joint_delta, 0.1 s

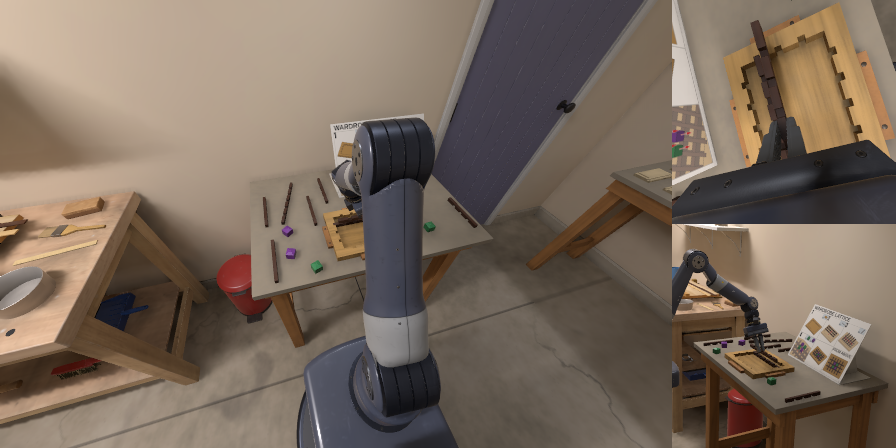R joints 7 39 85 -30 52 105, 546 -145 73, 10 -41 -91, -99 4 -12, 11. Torso joints 468. Base. Camera 17 130 653, 65 -20 -73, -29 -96 0

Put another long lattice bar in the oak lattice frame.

R489495546477463541489 B500500500
